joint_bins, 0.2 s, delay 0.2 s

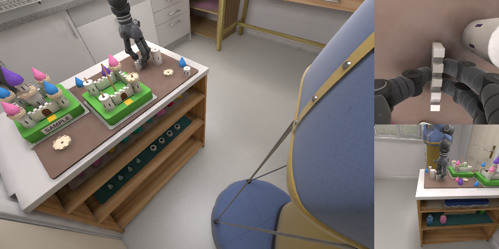R joints 99 33 -125 83 -65 14 -45, 846 -299 845, -8 -1 -100, -99 -8 9, 8, tips 0 -16 176, 15 14 178, -15 14 178. Torso joints 737. Camera 250 279 1305, 32 -52 -79, -89 -45 -6

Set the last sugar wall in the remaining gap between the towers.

139 129 130 134 120 133 116 0 128 128 128 128 128 128 128 128 128 128
